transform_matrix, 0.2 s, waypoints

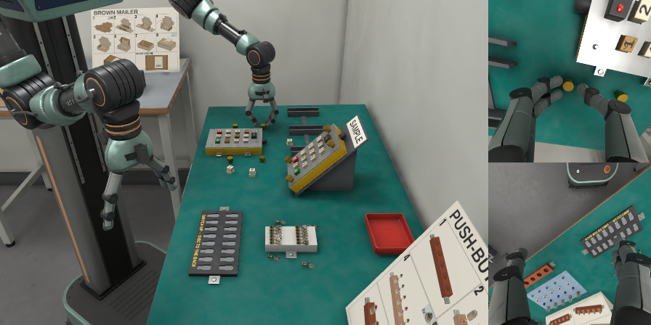R 475 -203 202, 0 0 -100, 0 100 0, 126, tips 0 -75 146, 12 74 147, -12 74 147. L 284 467 31, 0 0 -100, -72 -69 0, 21, tips 0 20 146, 12 -18 147, -12 -18 147. Base. Camera 1030 -571 679, -53 66 -54, 80 61 -4
right matrix: -1.000 0.000 -0.002 0.475 0.000 1.000 -0.001 -0.203 0.002 -0.001 -1.000 0.202; gripper: 0.126; thumb: 0.000 -0.075 0.146; index: 0.012 0.074 0.147; middle: -0.012 0.074 0.147
left matrix: 0.691 -0.723 0.000 0.284 -0.723 -0.691 0.003 0.467 -0.002 -0.002 -1.000 0.031; gripper: 0.021; thumb: 0.000 0.020 0.146; index: 0.012 -0.018 0.147; middle: -0.012 -0.018 0.147
base: 0.000 0.000 0.000

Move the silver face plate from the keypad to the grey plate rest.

right matrix: -1.000 0.000 -0.001 0.475 0.000 1.000 0.000 -0.203 0.001 0.000 -1.000 0.202
left matrix: 0.582 -0.813 0.000 0.284 -0.813 -0.582 0.003 0.459 -0.002 -0.002 -1.000 0.067; gripper: 0.022; thumb: 0.000 0.019 0.146; index: 0.012 -0.019 0.146; middle: -0.012 -0.019 0.147
base: 0.001 0.000 -0.001
